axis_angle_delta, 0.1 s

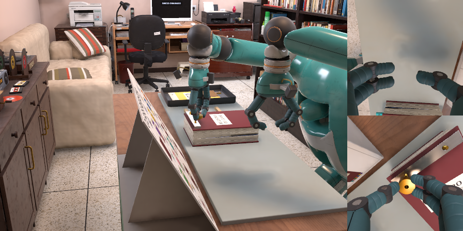R 571 13 109, 0 -1 -100, -66 -75 0, 16, tips 0 -17 144, 12 16 146, -12 17 146. L 469 268 146, -1 1 -100, 100 -10 -1, 30, tips 0 24 129, 12 -23 131, -12 -23 131. Base. Camera 932 1011 488, -26 -90 -34, -96 27 0

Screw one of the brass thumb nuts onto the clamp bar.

right position: 0.7 -0.5 -0.2; gripper: 0.1; thumb: 0.0 1.3 -0.5; index: 0.0 -0.9 -0.3; middle: 0.0 -1.1 -0.4
left position: 0.0 0.0 0.0; thumb: 0.0 0.0 0.0; index: 0.0 -0.1 0.0; middle: 0.0 0.1 0.0
